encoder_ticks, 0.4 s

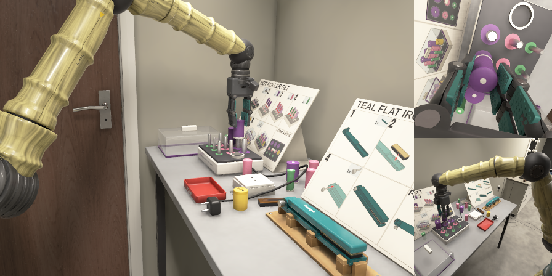R joints 151 15 -35 80 6 -68 -68, 689 -668 999, -1 0 -100, -47 88 1, 34. Torso joints 410. Camera -579 -791 1240, 96 18 -23, 18 -98 1
3767,2219,1646,2963,2113,1273,1274,34,410

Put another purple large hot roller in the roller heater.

3753,2227,1653,2989,2114,1315,1272,0,410
